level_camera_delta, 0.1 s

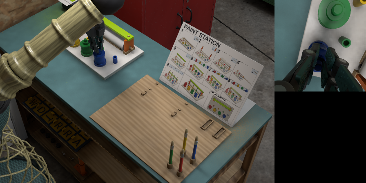R -195 1288 1482, 0 100 0, 71 0 70, 15. Base. Camera 1407, 0 73 68, 100 0 0

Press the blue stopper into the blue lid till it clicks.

R500507500500500500485 B500500500
